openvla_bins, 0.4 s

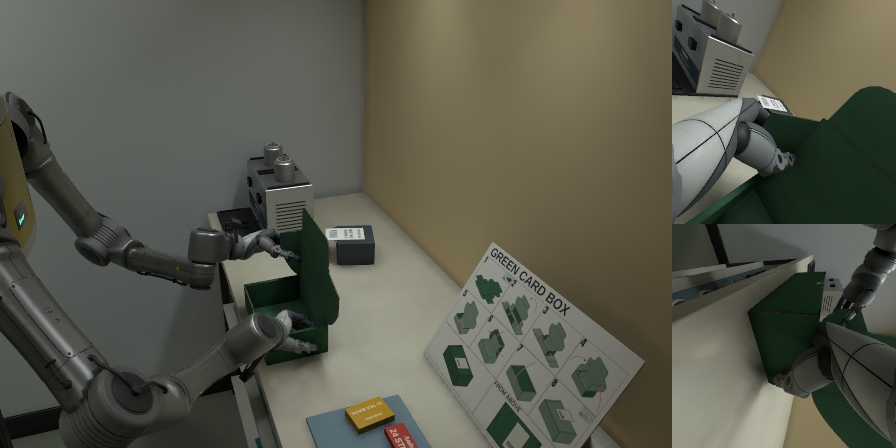R -55 274 1274, 74 44 52, -35 -41 84, 5, tips 18 44 133, 24 66 134, 6 65 134, -11 65 131. L -98 79 1422, 90 43 4, -17 43 -89, 8, tips 17 -39 134, 25 -62 135, 7 -63 136, -11 -65 132. Base. Camera 1651, -1 -90 -43

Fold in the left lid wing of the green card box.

128 128 128 128 128 128 1 128 128 128 128 128 128 128 128 128 128 128 128 121 122 133 128 180 154 101 126 139 128 128 115 128 127 118 128 128 118 128 128 128 128
